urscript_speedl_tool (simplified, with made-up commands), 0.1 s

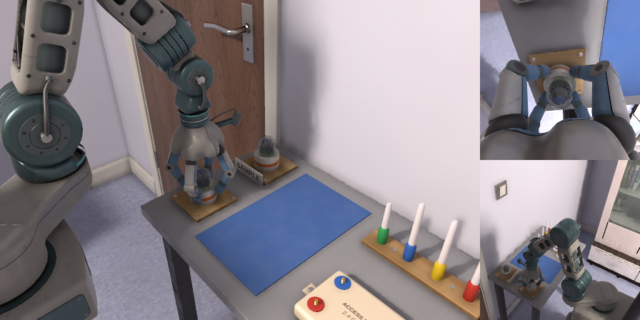R -107 551 715, 0 100 0, -22 0 -97, 55, tips 0 -37 157, 36 0 157, 0 37 157, -38 0 157. Camera 591, -2 56 83, 100 4 0

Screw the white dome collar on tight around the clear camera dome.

speedl(in_tool([0.000, 0.000, 0.000, 0.00, 0.00, 0.00]), a=5)
rq_move(161)
set_thumb([0.000, -0.022, 0.000])
set_index([0.022, 0.000, 0.000])
set_middle([0.000, 0.024, 0.000])
set_ring([-0.023, 0.000, -0.001])
